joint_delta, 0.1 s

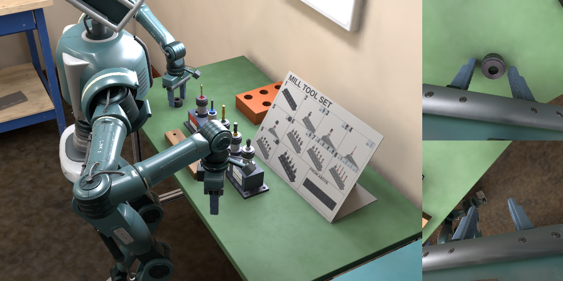R joints 105 108 -95 127 -88 100 37, 262 -450 1031, 0 0 -100, -30 -95 0, 54. L joints 87 78 -123 130 -115 64 10, 284 314 844, 0 0 -100, -74 -67 0, 58. Torso joints 431. Base. Camera 35 -1441 2014, 17 77 -61, 98 -21 0

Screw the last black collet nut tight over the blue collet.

L500500500500500500500472
